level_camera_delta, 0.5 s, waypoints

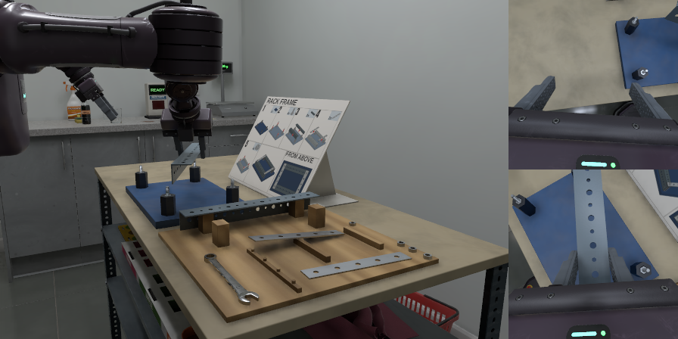R -153 166 1002, 0 82 57, 100 0 1, 42. L -435 92 1279, 55 82 16, 27 0 -96, 110. Base. Camera 309, 0 20 98, 100 1 0

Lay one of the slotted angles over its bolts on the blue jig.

R422506583500447500490 L500500500500500500500 B500500500
